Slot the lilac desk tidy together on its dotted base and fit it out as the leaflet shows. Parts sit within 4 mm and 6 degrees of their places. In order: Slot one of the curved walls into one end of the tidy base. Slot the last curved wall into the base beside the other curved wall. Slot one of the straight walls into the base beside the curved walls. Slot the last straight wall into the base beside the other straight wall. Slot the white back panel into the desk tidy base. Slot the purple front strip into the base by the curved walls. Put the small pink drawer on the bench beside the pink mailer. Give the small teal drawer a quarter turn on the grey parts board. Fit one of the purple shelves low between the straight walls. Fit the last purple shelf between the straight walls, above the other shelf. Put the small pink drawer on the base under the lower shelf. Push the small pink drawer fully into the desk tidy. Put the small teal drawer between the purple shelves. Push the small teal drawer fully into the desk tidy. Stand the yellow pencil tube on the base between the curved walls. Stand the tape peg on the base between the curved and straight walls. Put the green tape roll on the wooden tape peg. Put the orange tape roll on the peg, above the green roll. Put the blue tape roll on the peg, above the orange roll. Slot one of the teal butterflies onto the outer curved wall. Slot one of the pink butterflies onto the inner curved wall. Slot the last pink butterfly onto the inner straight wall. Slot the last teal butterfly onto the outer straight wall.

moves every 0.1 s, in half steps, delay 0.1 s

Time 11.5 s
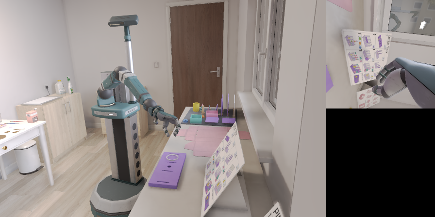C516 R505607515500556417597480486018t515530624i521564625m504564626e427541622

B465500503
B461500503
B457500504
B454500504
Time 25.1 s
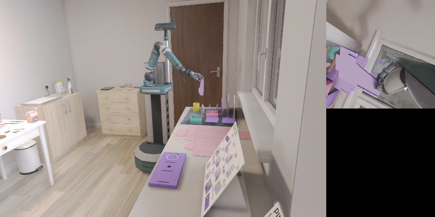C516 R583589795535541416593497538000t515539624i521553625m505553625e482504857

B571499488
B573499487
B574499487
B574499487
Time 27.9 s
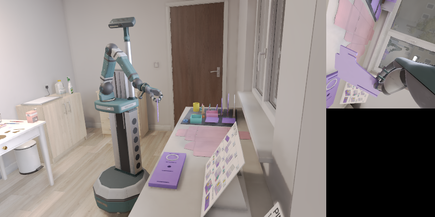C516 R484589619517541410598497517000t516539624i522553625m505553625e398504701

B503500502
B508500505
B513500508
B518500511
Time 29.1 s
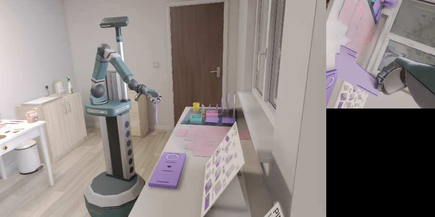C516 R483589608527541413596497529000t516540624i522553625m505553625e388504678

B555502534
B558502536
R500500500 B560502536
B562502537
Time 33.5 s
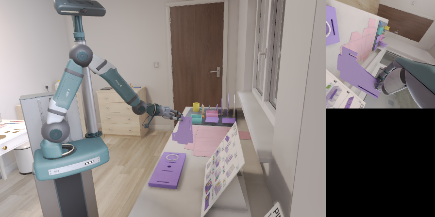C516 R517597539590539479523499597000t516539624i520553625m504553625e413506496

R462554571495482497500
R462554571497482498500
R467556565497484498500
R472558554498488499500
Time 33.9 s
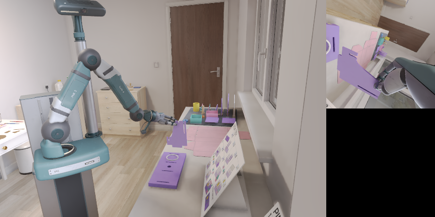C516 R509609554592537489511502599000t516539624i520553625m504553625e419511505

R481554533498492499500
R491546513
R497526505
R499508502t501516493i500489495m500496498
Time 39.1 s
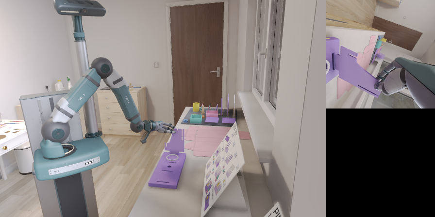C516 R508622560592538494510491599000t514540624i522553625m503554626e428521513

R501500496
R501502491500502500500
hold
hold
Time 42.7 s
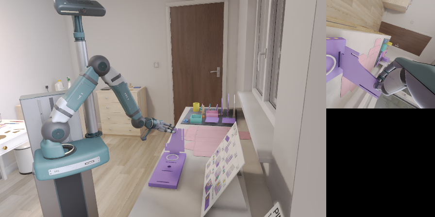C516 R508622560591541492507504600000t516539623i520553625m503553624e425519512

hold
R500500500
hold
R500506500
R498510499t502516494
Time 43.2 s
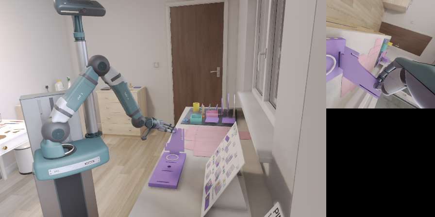C516 R508622560590542492507505600000t516539624i520553625m503553624e425518511

R498510499
R500506500
R500506500
R498510499498500499500
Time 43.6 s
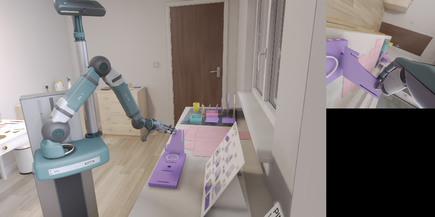C516 R508624560590542492507505600000t516539624i520554625m503553624e426520512

R497512500
R497512500498498499500
R497510500
R497510500500498497500
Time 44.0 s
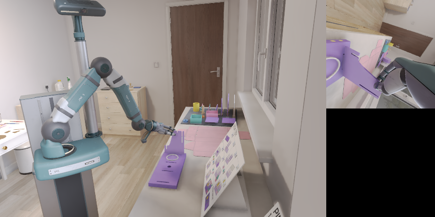C516 R508627560591541492507505600000t516540624i520554625m503553624e427521513

R497508500
hold
R503500500
hold
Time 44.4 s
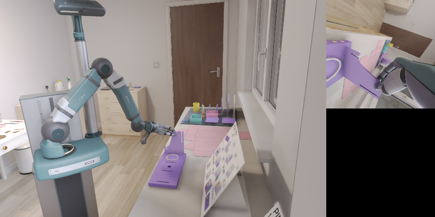C516 R507627561591540492506505600000t515540623i520554625m503553624e428522514

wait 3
Rt502515494i500488495m501497499
Rt501509497i500493497m501498499
Rt500501500i500499500m500499500
Rt500498500i500502500m499502500
Rt500496500i500504500m499504500
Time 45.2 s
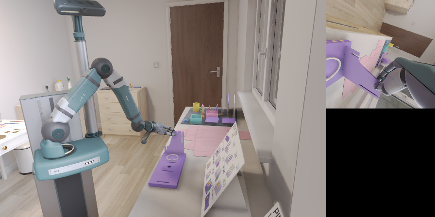C516 R508627561591540492506506600000t515539624i520554625m504553625e428522514

Rt500493500i500508500m500509500
Rt500492500i500508500
Rt500496500i501505500
hold
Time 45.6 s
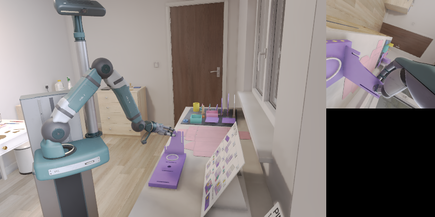C516 R508627561591540492506506600014t515532624i520562625m503561625e428522514

Rm501501500
hold
R498490499
R498472499
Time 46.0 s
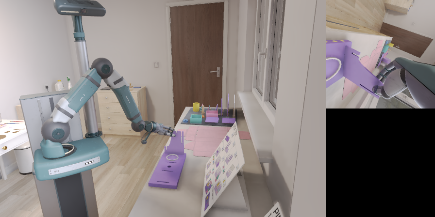C516 R508627561591540492506506600017t515531624i521563625m504563625e428522514

R500458500
R500454500
R500462500
hold
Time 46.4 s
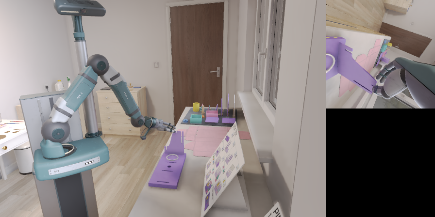C516 R508621561591540492506506600017t515531624i521563625m504563625e423517511

R501496498
hold
hold
hold
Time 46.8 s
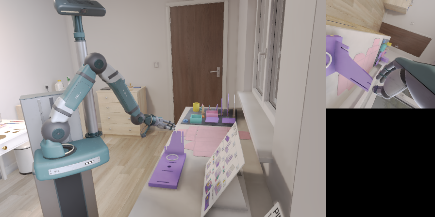C516 R508617561591540492506506600017t515531624i521563625m504563625e422516510

R521494512503502502500t500499500m500501500
R545490527508504506500
R565486536511506505500
R578482546513508506500
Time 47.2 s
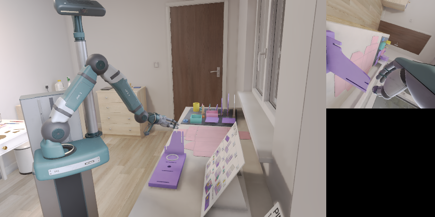C516 R514616564590543492508502600019t515530624i521563625m504564625e424517510

R585480550514508508500
R586480551516508509500
R585480550516508509500
R583478552515508506500
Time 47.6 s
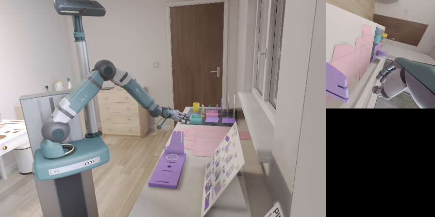C516 R531613573587548491514493599019t515530624i521564625m504564625e431524514

R583480552515506506500
R580482549515506506500
R566484542513506506500
R547486531509504504500
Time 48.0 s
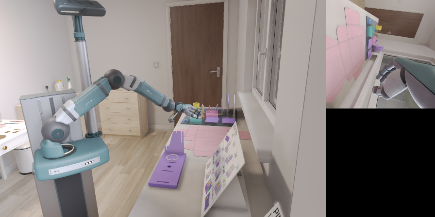C516 R552608585583555492521483596019t515530624i521564625m504564625e439536518

R523492519
hold
hold
hold
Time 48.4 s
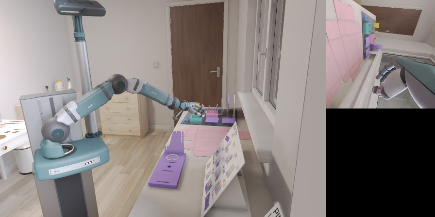C516 R556607588582556492522480595019t515530624i521564625m504564625e442542520

B500500499
B500500489
B500500472
R502498494 B500500456
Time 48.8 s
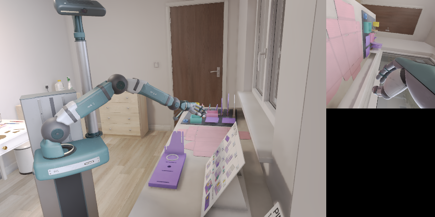C516 R557607586582556492523480595019t515530624i521564625m504564625e442542519

B500500451
B500500457
B500500472
R499500502
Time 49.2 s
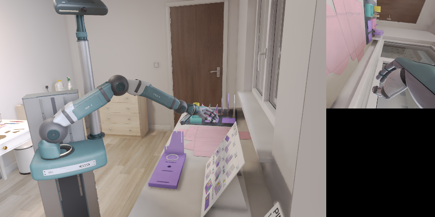C516 R569607558580556480537480591019t515530624i521564625m504564625e445542510

R498500503 B496500498
B491500498
B486500496
B481500494
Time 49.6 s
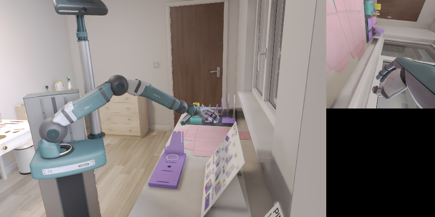C516 R569607558580556479538480590019t515530624i521564625m504564625e445542510

B476500491
B471500489
B467500488
B462500486
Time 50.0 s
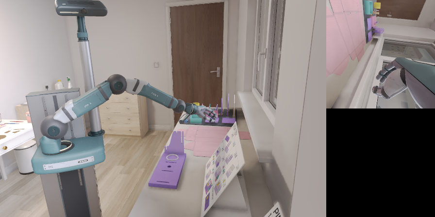C516 R567607563579556476541480589019t515530624i521564625m504564625e442542518

R500500500 B458501484
B454501483
B449501483
B445501482
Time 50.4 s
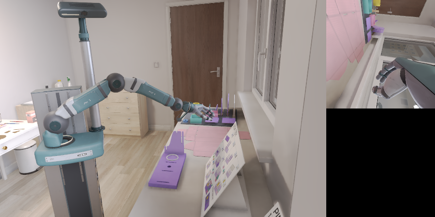C516 R564607571578556473545480587019t515530624i521564625m504564625e437542531

B442501480
R500500497 B440501479
B437501478
B434501476
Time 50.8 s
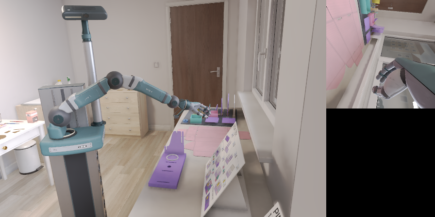C516 R561607582577556468550480584019t515530624i521564625m504564625e432542551

B432502475
B430502474
B428502476
B428502476
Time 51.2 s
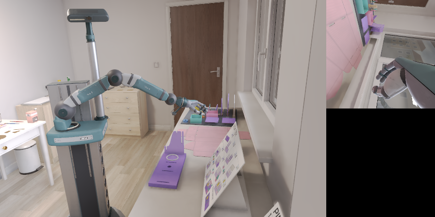C516 R558607598574556462557480580019t515530624i521564625m504564625e427542575

B426502475
B426502475
B426502474
B427502474
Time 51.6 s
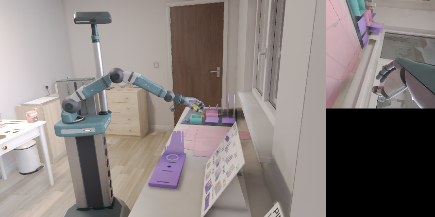C516 R557607612571556457562480576019t515530624i521564625m504564625e425542601

B428502475
B428502475
B429502476
B431502477
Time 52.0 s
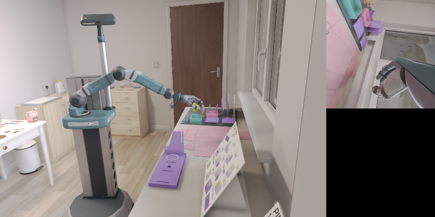C516 R557607629567556451569480570019t515530624i521564625m504564625e424542627

B433502477
B436501478
B438501479
B441501479
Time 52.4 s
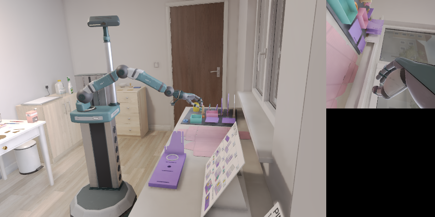C516 R557607642563556447573480565019t515530624i521564625m504564625e425542652

B445501480
B449501482
R500498500 B451501482
B456501484
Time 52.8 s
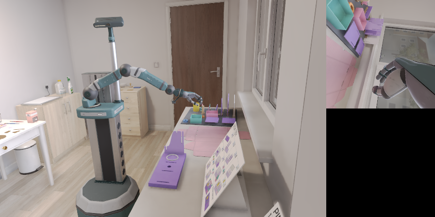C516 R559607655559556442577480560019t515530624i521564625m504564625e427542672

B460501486
B465501489
B469501490
R500500500 B473501492
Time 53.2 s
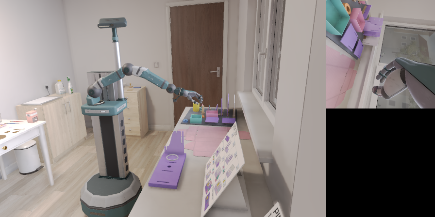C516 R560607663557556440580480557019t515530624i521564625m504564625e429542686

B479500494
B484500495
B489500495
B494500496
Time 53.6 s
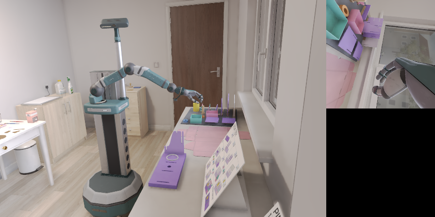C516 R561607668556556439581480556019t515530624i521564625m504564625e431542694

B497500498
B496500497
B491500495
B485500493
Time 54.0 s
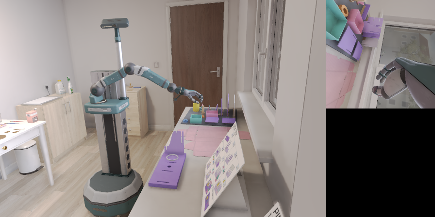C516 R562607668556556439581480555019t515530624i521564625m504564625e432542696

B480500493
B476500492
B471501491
B466501489
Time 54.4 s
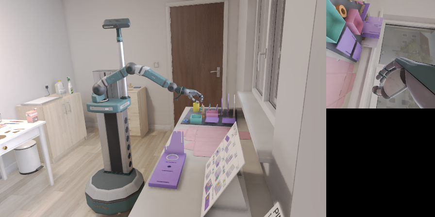C516 R562607672554556437583480553019t515530624i521564625m504564625e433542702

B461501489
B457501487
B453501484
B449501482
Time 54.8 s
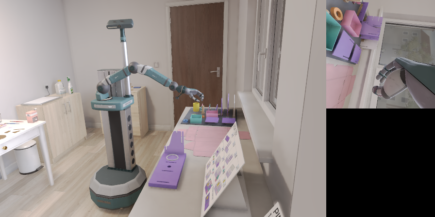C516 R565607681551556435585480549019t515530624i521564625m504564625e436542716

B445501481
B442501480
R498500499 B438501478
B436501477
